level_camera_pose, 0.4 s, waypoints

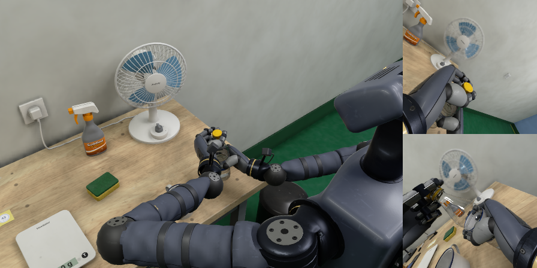R 24 882 879, -97 10 -20, -21 -9 97, 15, tips 15 25 122, 21 61 124, 4 50 124, -12 56 121, -28 85 109. L 61 763 882, 61 8 79, 79 1 -61, 2, tips 16 -36 122, 16 -61 124, 6 -45 62, -10 -43 56, -22 -42 51. Camera 1849, 0 66 75, 100 0 0
R506721470403510480479491597015t500500500i500500500m500500500r500500500l500500500 L515691471561508579579501439002t500500500i500500500m500500500r500500500l500500500

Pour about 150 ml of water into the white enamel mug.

R507721465415510449449503586000t503518497i500492498m500494498 L516691469584511554554501416000t501482493i503515495m500500501l501501500
